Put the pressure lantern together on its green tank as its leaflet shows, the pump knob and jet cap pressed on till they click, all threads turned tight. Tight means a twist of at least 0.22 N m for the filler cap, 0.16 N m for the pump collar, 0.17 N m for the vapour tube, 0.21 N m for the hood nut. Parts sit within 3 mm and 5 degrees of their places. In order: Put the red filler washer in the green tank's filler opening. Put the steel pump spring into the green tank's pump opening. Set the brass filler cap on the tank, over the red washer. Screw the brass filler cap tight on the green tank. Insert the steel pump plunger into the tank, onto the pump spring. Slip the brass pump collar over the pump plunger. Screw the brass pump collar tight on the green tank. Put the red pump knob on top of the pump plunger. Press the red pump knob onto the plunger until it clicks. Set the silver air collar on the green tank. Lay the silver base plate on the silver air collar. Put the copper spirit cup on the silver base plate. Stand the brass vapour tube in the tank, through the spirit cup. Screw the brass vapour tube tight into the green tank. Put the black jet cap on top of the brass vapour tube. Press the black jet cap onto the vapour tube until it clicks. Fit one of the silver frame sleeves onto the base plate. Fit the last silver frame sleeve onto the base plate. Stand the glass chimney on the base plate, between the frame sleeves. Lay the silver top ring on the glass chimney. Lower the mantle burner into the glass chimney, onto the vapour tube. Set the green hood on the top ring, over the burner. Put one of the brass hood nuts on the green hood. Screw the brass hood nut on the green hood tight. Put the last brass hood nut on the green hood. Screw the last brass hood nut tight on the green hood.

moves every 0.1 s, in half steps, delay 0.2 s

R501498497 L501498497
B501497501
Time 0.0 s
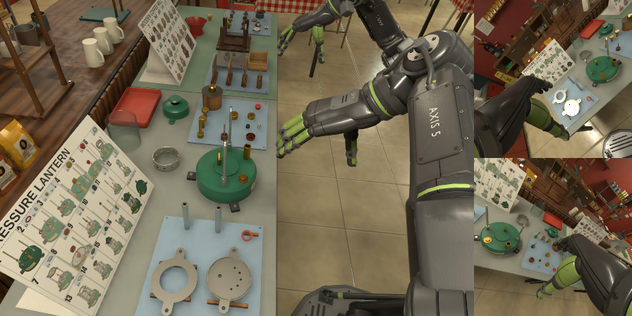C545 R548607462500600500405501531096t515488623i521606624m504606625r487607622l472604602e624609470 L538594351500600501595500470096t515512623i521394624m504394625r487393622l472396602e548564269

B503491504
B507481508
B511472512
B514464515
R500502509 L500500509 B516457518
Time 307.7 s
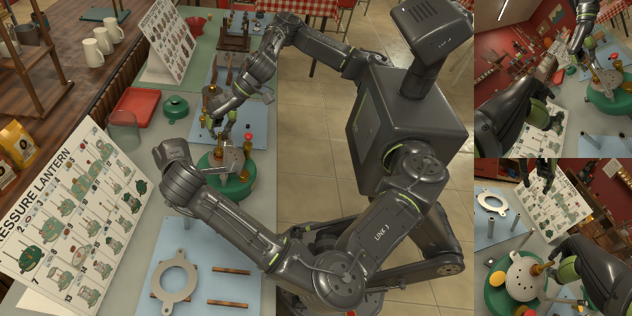C545 R492653428495600498406495465005t510533623i521561625m507545570r490541562l479540556e542608511 L471640381488592537529539413024t515480624i515426625m507456574r490460566l479461560e544628308

Rt508510499i496490498
Rt509510498i495490497
Rt509506499i497494498
Rt509506499
Rt510506498i498494497
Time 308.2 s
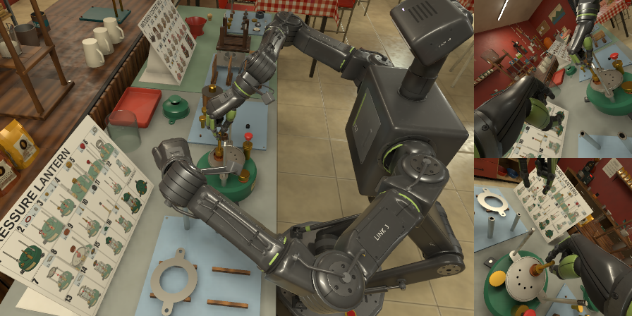C545 R492653428495600498406495466000t507541624i523553625m507545570r490541562l479540556e542608511 L471639381488592537529539413024t515480624i515426625m507456574r490460566l479461560e543628308

Rt510507498i497493497
Rt510508497
Rt510509497i497492496
Rt510510496
hold
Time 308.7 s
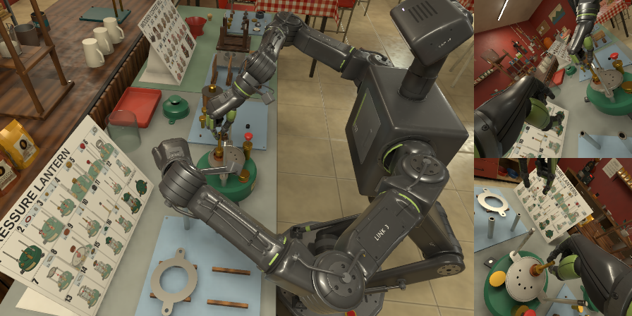C545 R492653428495600498406495465000t509539624i521555625m507545570r490541562l479540556e542608511 L471640381488592537529539413024t515480624i515426625m507456574r490460566l479461560e543628308

hold
Rt505497500i498503500
Rt505495500i498505500
Rt503495500i499505500
Rt497498500i503502500
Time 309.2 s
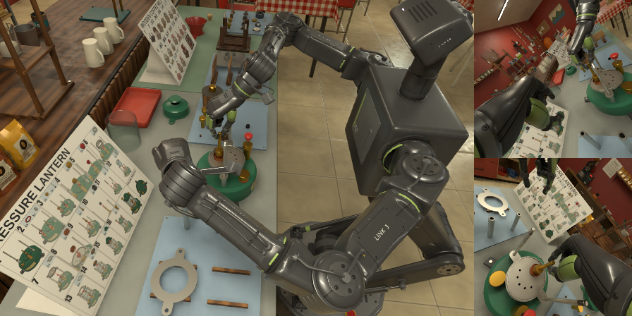C545 R492653428495600498406495465000t512538624i517556625m507545570r490541562l479540556e542608511 L471640381488592537529539413024t515480624i515426625m507456574r490460566l479461560e543628308

Rt492501500i508499500
Rt489504500i509496500
Rt493506500i507495500
Rt499507500i501494499
Rt506510499i497491498
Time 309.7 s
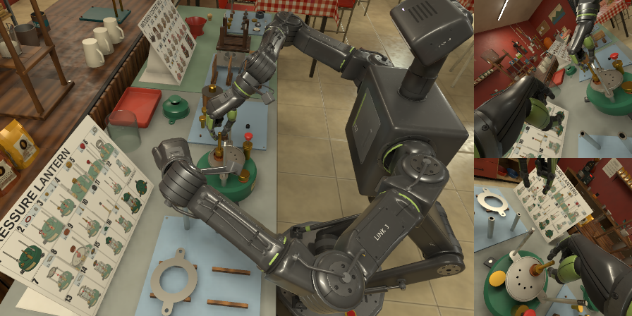C545 R492653428495600498406495466003t508534624i524560625m507545570r490541562l479540556e542608511 L471639381488592537529539413024t515480624i515426625m507456574r490460566l479461560e543628308

Rt509511498i495489497
Rt509506499i496493498
Rt509506499
Rt509506498
Ri498493497
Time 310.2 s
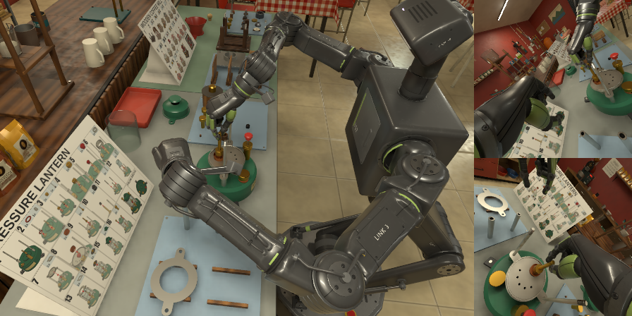C545 R492653428495600498406495466000t508541624i523553625m507545570r490541562l479540556e542608511 L471639381488592537529539413024t515480624i515426625m507456574r490460566l479461560e544628308

Rt510508497i497493496
hold
Rt510509497i497492497
Rt510510497i498491497
Rt510510496
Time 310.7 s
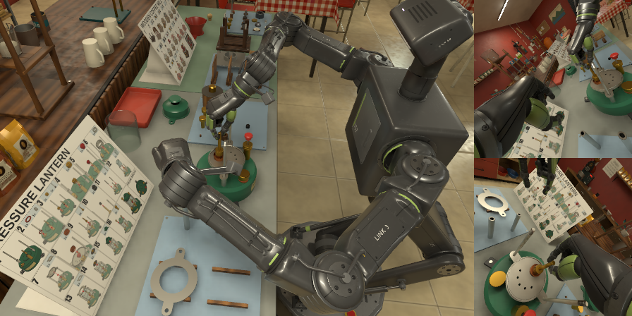C545 R492653427495600498406495465000t508539624i520555625m507545570r490541562l479540556e542608511 L471640381488592537529539413024t515480624i515426625m507456574r490460566l479461560e544628308

Rt506498500i499501500
Rt505495500i500504500
Rt504495500i499505499
Rt499497500i502503500
Rt493500500i506501500
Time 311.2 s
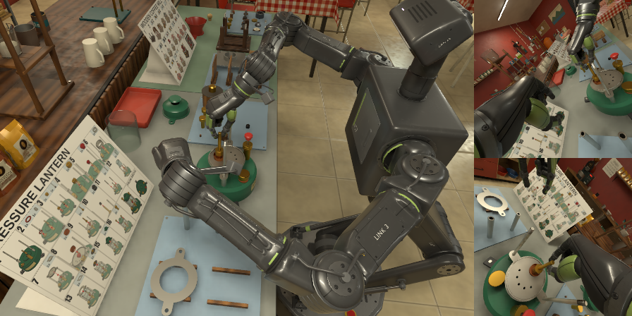C545 R492653428495600498406495466001t514535624i516558625m507545570r490541562l479540556e542608511 L471639381488592537529539413024t515480624i515426625m507456574r490460566l479461560e543628308

Rt490503500i509497500
Rt491505500i509495500
Rt497506500i504494500
Rt503509499i498492498
Rt508511498i495489497
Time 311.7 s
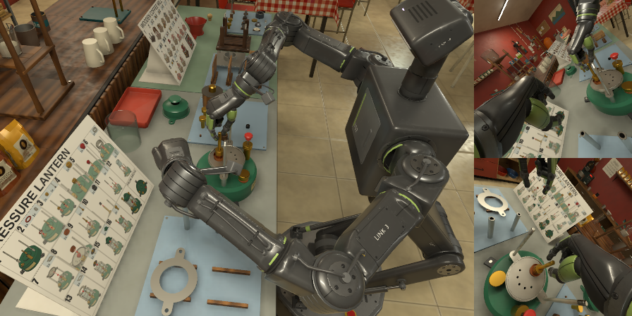C545 R492653428495600498406495465003t507535624i524559625m507545570r490541562l479540556e542608511 L471640381488592537529539413024t515480624i515426625m507456574r490460566l479461560e544628308

Rt510507499i496493498
Ri497494498
hold
Rt509507498i497494497
Rt510508497
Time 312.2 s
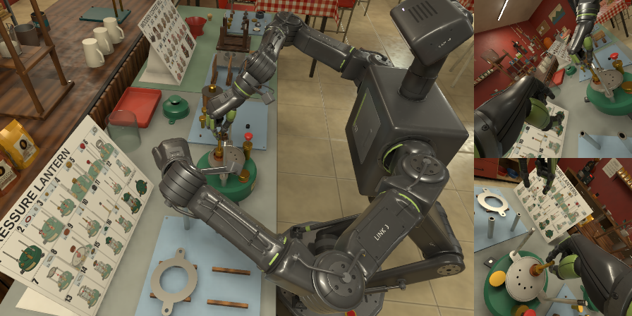C545 R492653428495600498406495465000t508540624i523553625m507545570r490541562l479540556e542608511 L471639381488592537529539413024t515480624i515426625m507456574r490460566l479461560e544628308

Ri497493497
Rt510509496i497492496
hold
Rt509511496
Rt505500500i499501500
